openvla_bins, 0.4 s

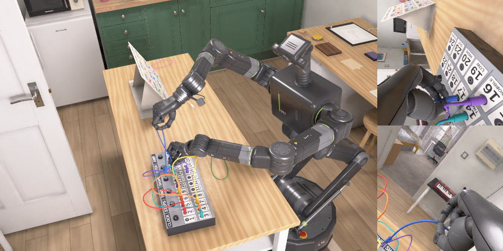R -109 18 1412, -24 84 48, -85 6 -53, 0, tips 17 40 107, 19 51 108, 7 45 63, -10 43 56, -22 42 51. L -70 162 1587, -54 73 42, 24 61 -76, 0, tips 14 -39 124, 24 -55 125, 5 -50 124, -10 -40 60, -21 -39 54. Base. Camera 1213, -6 -77 -63

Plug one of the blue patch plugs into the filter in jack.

128 128 128 128 128 128 0 128 128 128 128 128 128 128 128 128 128 128 128 128 128 128 129 134 133 128 128 128 0 128 128 128 128 128 128 128 128 128 128 128 127 128 127 126 128 128 128
